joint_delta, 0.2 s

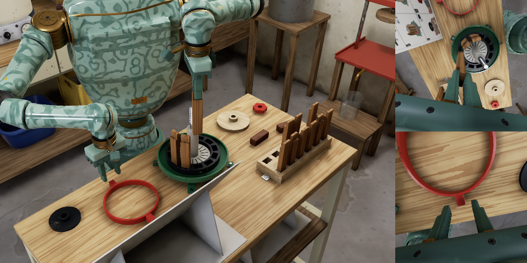R joints 74 42 -79 107 -145 110 8, 455 -181 58, 0 0 -100, 35 -94 0, 38. L joints 118 18 -91 77 150 -122 3, 525 76 322, 0 -1 -100, -99 16 0, 9. Torso joints 314. Base. Camera 1391 -283 921, -73 30 -61, 39 92 -1

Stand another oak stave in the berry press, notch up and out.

R500500500499500500500500 L483504499514477513499491 B500500500
